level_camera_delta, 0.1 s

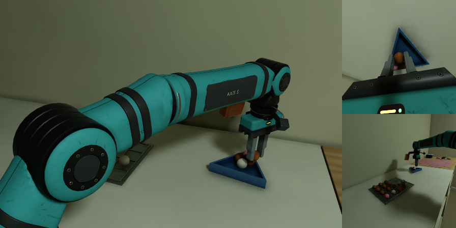R 256 487 808, 0 100 0, -84 0 -54, 27. Camera 558, 2 42 91, 100 -5 0

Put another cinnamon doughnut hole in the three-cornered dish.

R500504500500500500499
